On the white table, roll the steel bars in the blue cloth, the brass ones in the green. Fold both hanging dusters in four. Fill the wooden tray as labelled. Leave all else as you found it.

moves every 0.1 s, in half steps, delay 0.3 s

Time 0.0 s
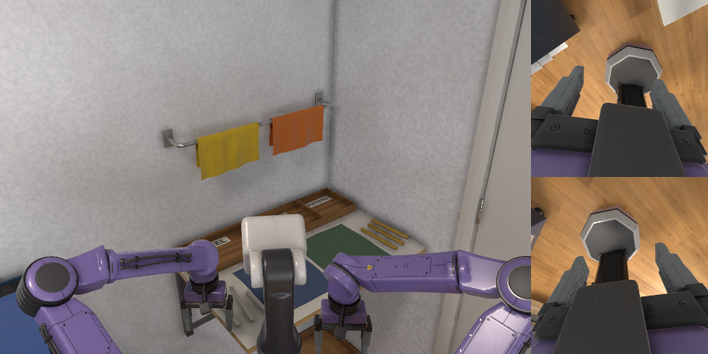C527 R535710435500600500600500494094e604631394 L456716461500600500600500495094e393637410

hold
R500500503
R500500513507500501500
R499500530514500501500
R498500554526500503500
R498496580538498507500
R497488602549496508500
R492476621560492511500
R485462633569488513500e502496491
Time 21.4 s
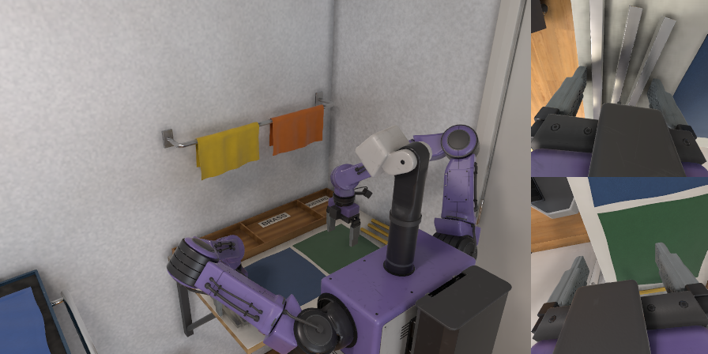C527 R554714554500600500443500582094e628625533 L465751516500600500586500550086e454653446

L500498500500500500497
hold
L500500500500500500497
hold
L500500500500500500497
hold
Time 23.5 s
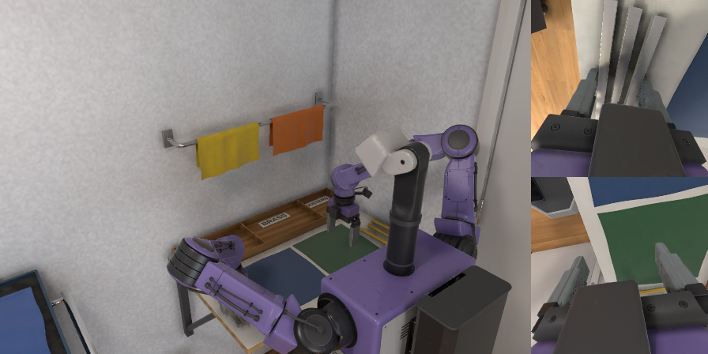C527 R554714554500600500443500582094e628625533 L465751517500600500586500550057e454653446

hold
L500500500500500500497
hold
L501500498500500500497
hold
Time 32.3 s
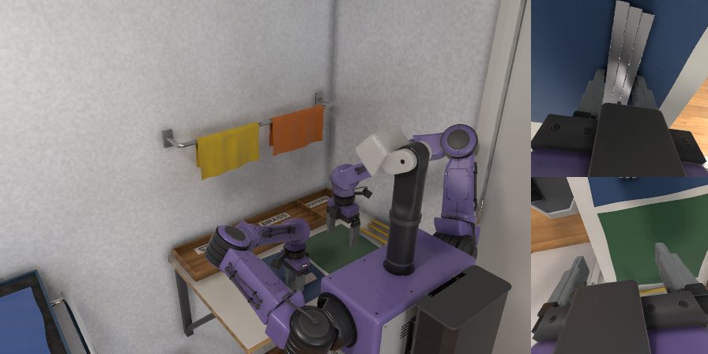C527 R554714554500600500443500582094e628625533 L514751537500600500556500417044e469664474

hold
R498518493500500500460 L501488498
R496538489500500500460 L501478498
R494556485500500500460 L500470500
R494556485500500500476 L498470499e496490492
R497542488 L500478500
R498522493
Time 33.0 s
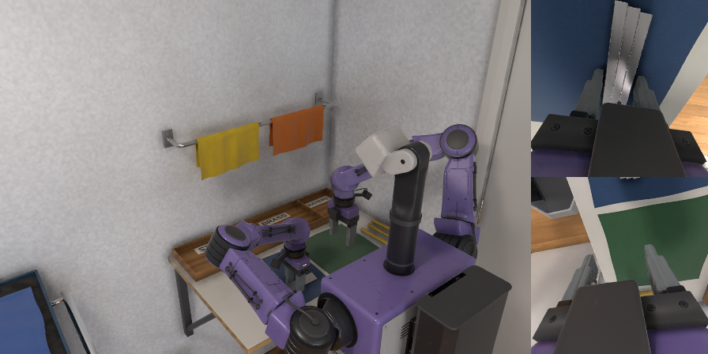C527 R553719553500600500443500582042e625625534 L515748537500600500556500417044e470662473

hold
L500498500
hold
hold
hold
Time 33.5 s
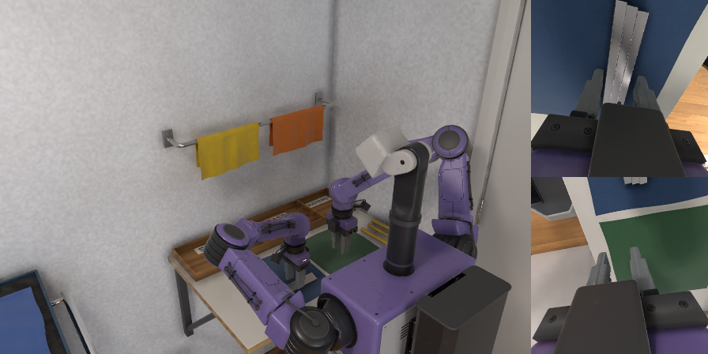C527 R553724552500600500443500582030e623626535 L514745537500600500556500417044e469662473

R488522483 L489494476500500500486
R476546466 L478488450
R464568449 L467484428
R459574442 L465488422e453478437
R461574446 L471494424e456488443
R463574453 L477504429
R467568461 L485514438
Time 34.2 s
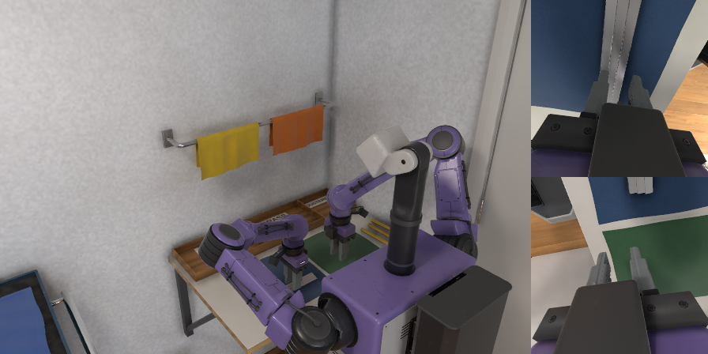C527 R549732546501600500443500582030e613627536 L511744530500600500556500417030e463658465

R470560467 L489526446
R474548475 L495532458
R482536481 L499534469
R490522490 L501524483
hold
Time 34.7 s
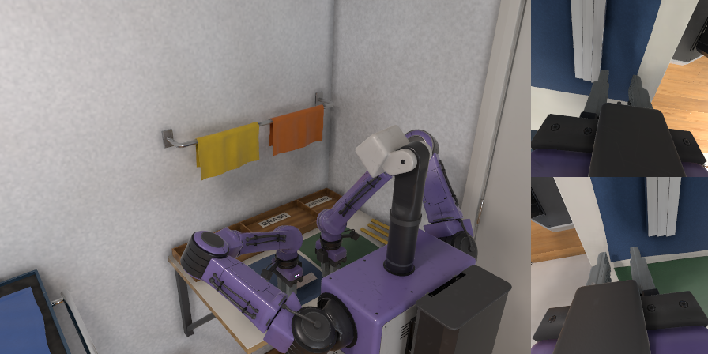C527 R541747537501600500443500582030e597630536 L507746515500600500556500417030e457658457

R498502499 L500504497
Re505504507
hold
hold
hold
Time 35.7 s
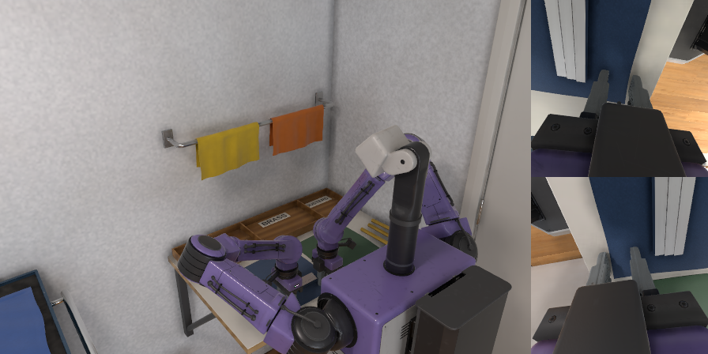C527 R540750536500600500443500582030e594632538 L507750513500600500556500417030e457659457

hold
hold
L500500500
R500502500 L500502500
L500504500
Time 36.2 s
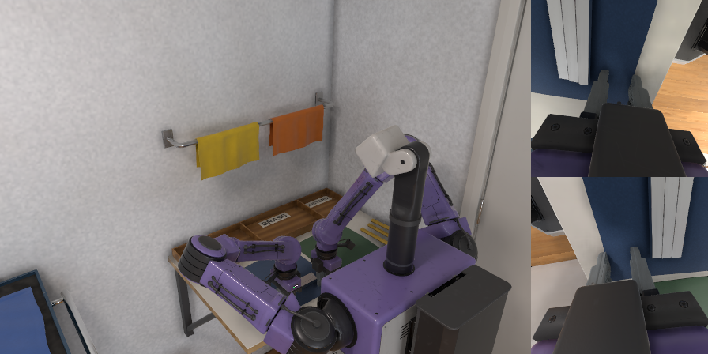C527 R539751537500600500443500582030e594632538 L506751514500600500556500417030e457659457

R500504500 L500506500
R500504500 L500506500
R500506500 L500508500
R500504500 L500506500
hold
hold
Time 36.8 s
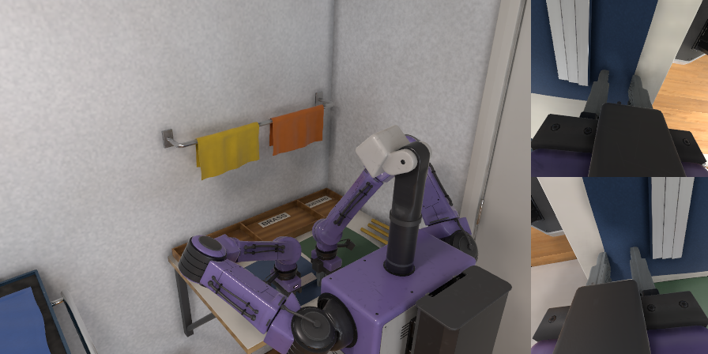C527 R539751537500600500443500582030e594632538 L506751514500600500556500417030e457659457

hold
R499504502500502500497 L499506502500500500497
R498504503 L498506503
R496504505500500500497 L496506505500500500497
R497504508 L496506505
R497504508500500500497 L495506506500500500497
R497504508 L495506506
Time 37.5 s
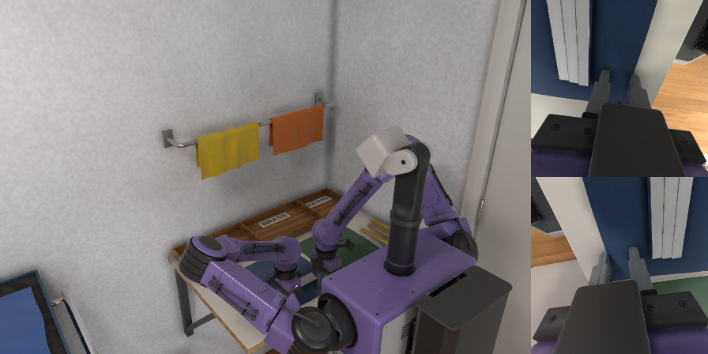C527 R539751537500600500443500582025e593633538 L506751514500600500556500417025e457660458

R495504506500500500497 L495506506500500500497
R495504506 L495506506
R495504506500500500497 L495506506500500500497
R495504506 L495506506
R497504508500500500497 L495506506500500500497
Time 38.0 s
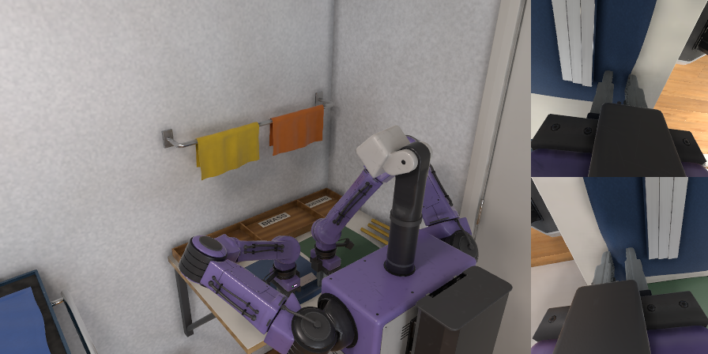C527 R538751538500600500443500582017e593633538 L505751515500600500556500417018e457660458

R497504508 L495506506
R497504508500500500497 L494506508502500501497
R497504508
R496504505500500500497 L493506505500500500497
hold
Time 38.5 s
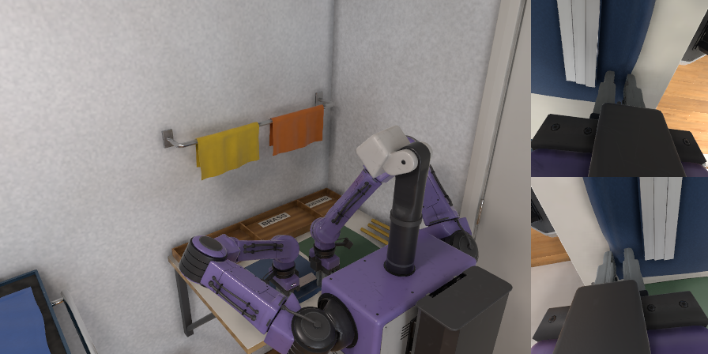C527 R538751539500600500443500582012e593634539 L505751516500600500556500417014e457660458

R499504504500500500497 L496506502500500500497
hold
R500504503500500500497 L497506500502500501497
hold
hold
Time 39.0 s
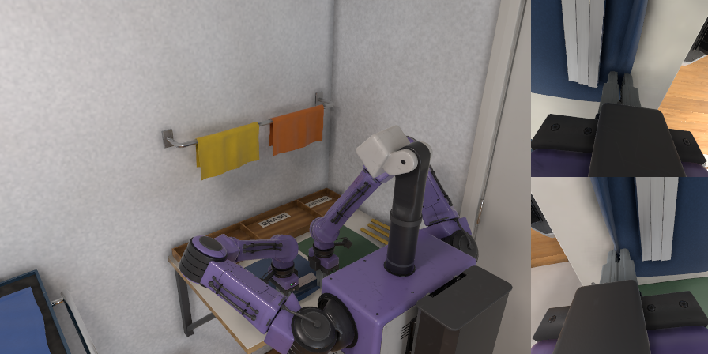C527 R537751539500600500443500582002e593634539 L504751517500600500556500417001e457660458

hold
hold
R500504503501500498507 L499500502
L499494502
R500504503500500500507 L499488502
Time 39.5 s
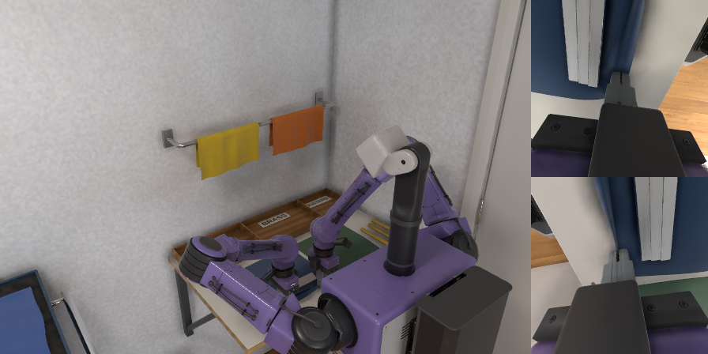C527 R537751539500600500443500582003e593634539 L504751517500600501556501417001e457660458

L500484500
R502504501
L500494500
hold
hold
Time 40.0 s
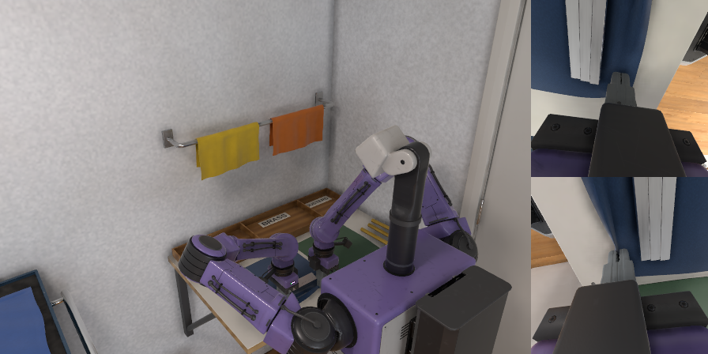C527 R537751539499600500444500583003e593634539 L504749517500600501556501417000e457659457

R500500500
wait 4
L501500498500500500540
L504496495
L506492492
L507490491
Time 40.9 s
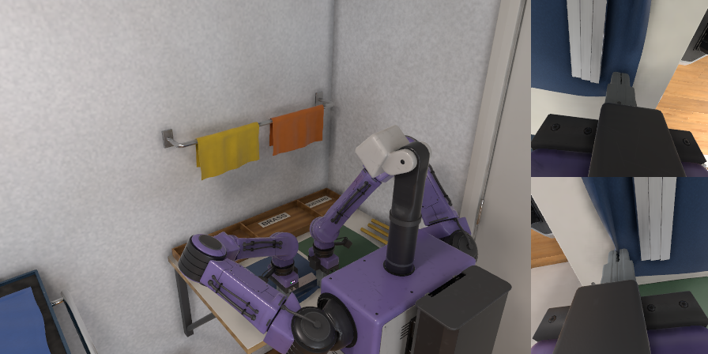C527 R537751539500600500443500583003e593634539 L504749517500600501556500417014e457658457

L509490489
hold
L504496495
hold
hold
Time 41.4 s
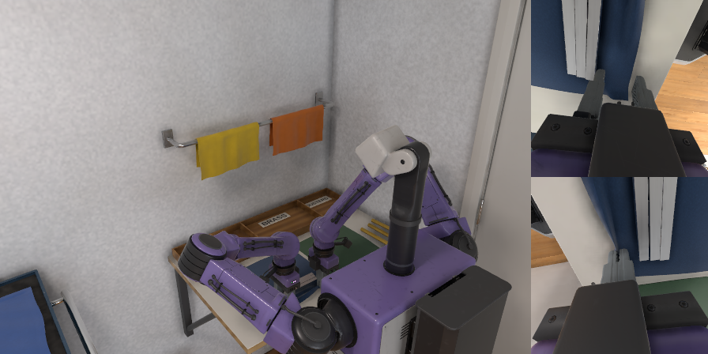C527 R537751539500600500443500582003e593634539 L505747515500600501556501417040e457657456

hold
R499494502500500500490
R499488502
R498482503
R498480506
R495482509
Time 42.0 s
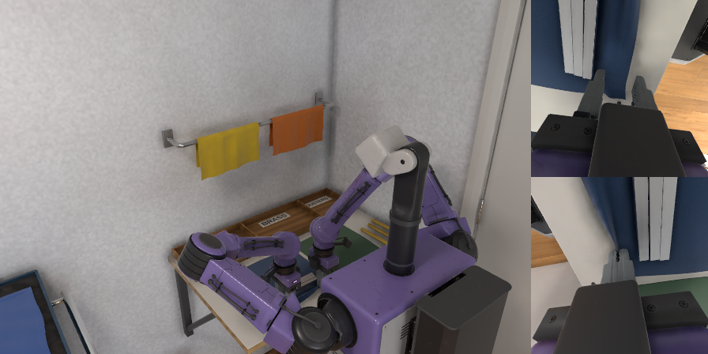C527 R537751539500600500443500583002e594633539 L506747515500600501556500417040e457657456

R492482514
R490486515
R489490514
R493494509
hold
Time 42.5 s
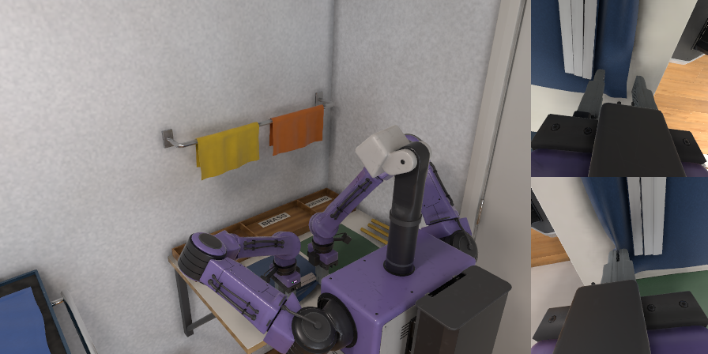C527 R536747541499600500443500582002e596633539 L506747515500600501556500417040e457657456

hold
hold
L500506503498500499490
L501512506
L500518510
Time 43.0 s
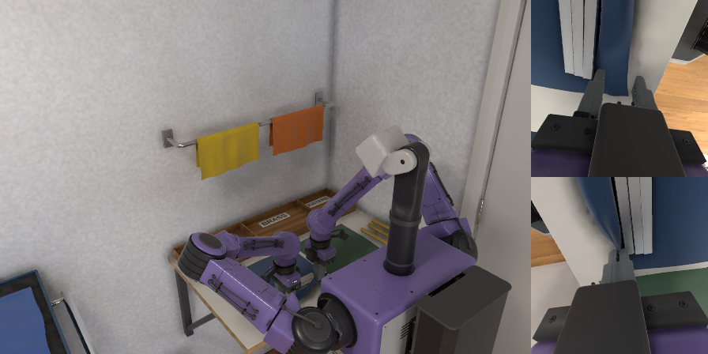C527 R535746543500600500444500583002e596633539 L506747515500600501556500417040e457657456

L500518510
hold
hold
hold
hold
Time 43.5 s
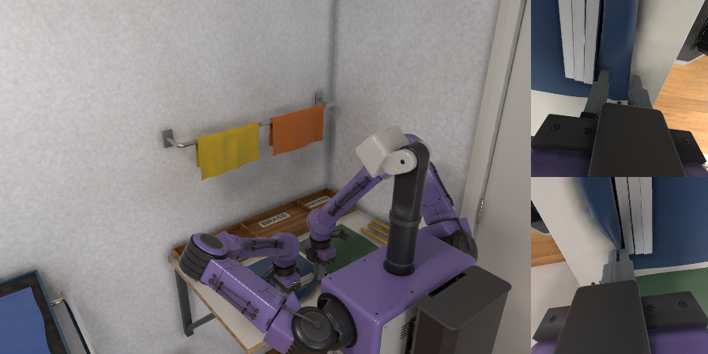C527 R535746543500600500444500583002e596633539 L506750516501600500556499417030e457658458

L500504500
L500508500
L500510500
L500510500
hold
L500506500
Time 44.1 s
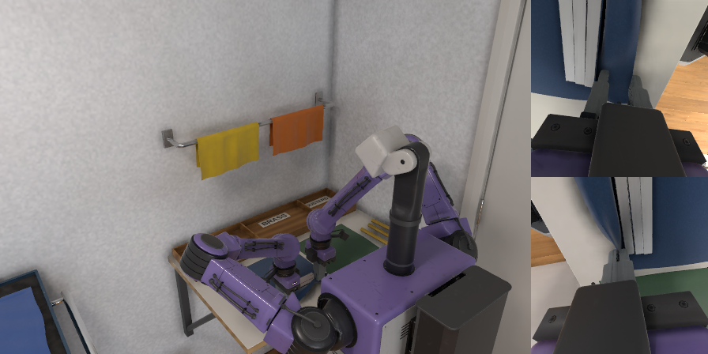C527 R535746543500600500444500583002e596633539 L506751517501600500556500417030e458659458

hold
hold
L500506500498500499500
hold
hold
L500506500498500499500
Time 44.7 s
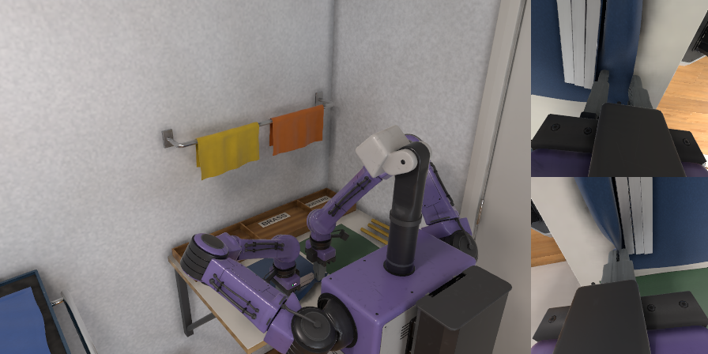C527 R535746543500600500444500583002e596633539 L506751517501600500556500417030e458659459

hold
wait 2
L500506500498500499497
hold
L500506500498500499497
hold
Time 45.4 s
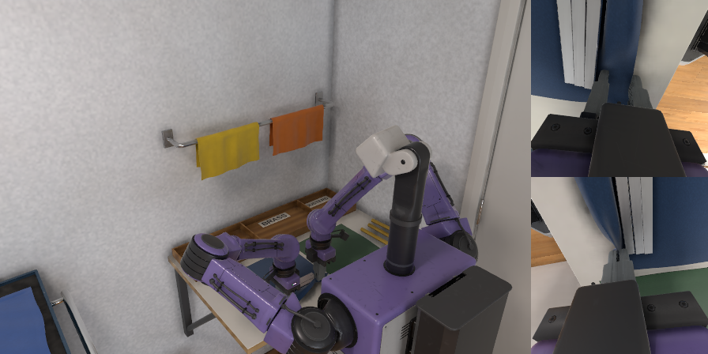C527 R535746543500600500444500583002e596633539 L506751517501600499556499417027e458659459

L501506498500498500497
hold
L501506498498500499497
L500506497498500499500
L500506497498500499497
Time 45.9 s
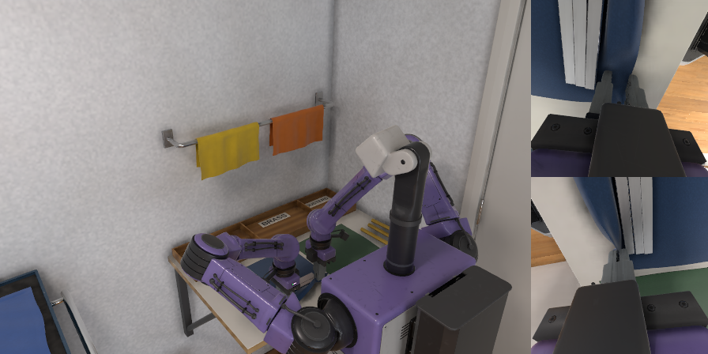C527 R535746543500600500444500583002e596633539 L506751517501600499557499418020e458659459

hold
L500506497498500499497
hold
L500506497500500500497
hold
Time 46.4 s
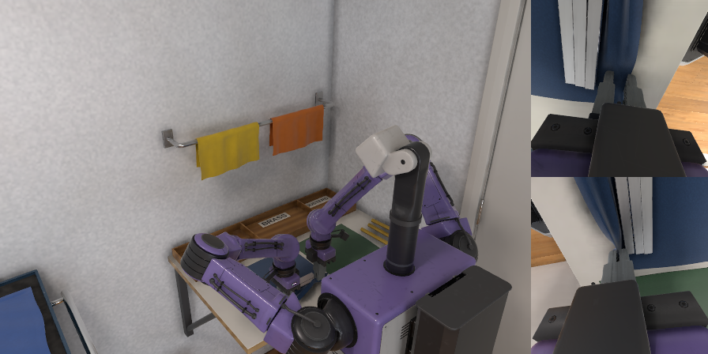C527 R535746543499600500444500583002e596633539 L506751517501600499557499418015e458659459

L500506497500500500497
hold
L498506499497500500497
hold
L498506499497500500497
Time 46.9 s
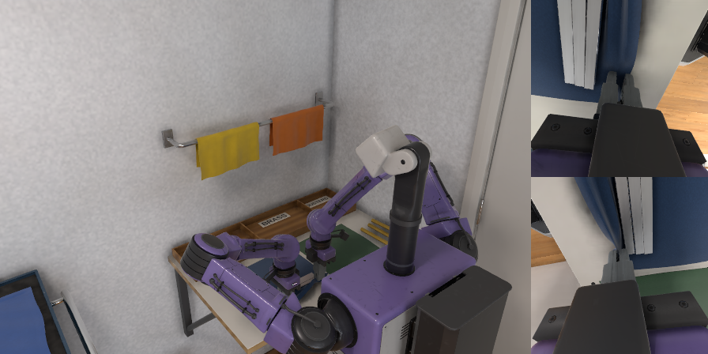C527 R535746543499600500444500583002e596633539 L506751517501600499557499418006e458659459

hold
L498506499500500500500
hold
hold
L498506499500500500508
hold
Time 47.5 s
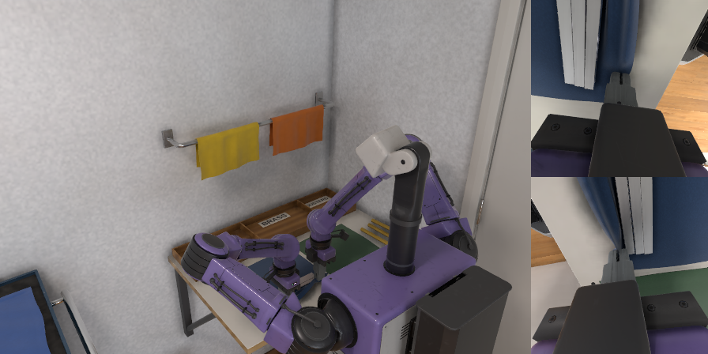C527 R535746543499600500444500583002e596633539 L506751517501600499556498417002e458659459

hold
hold
hold
R500500500497500498500 L499498502494500498490
R500500500492500494500 L499490502491500495500e496508499
R500500500489500491500 L496482505489500494500
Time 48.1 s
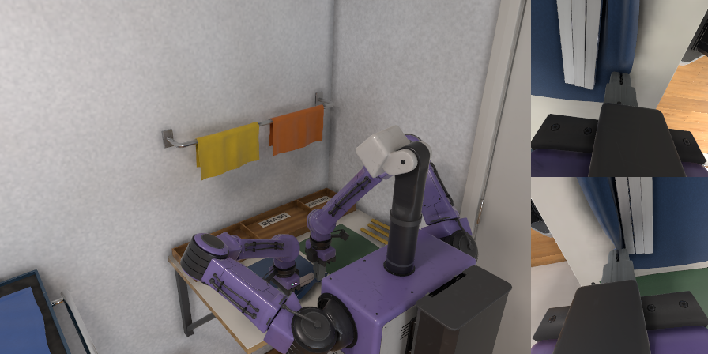C527 R535746543499600500444500583002e596633539 L506751517501600499556499417002e458659459

R499498502486500492500 L495478506491498493500
R499496502486500492500 L494476508489498491500
R500496503486500492500 L494478508487500490500
R499498504484500488500 L493480509483500489500
R496498505481500485500 L492484514480500487500
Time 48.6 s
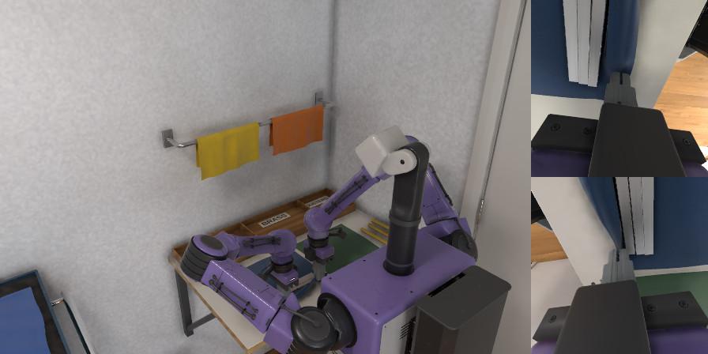C527 R535746543504600493444508582002e596636542 L505748518505600493557491418002e457660459

R494496508478500483500 L488486519477500484500
R493496509475500483500 L486490522475500483500
R493496512474500482500 L484492520474500482500
R491496511472498481500 L486494522474500482500
R491500511472498481500 L487498520474500482500
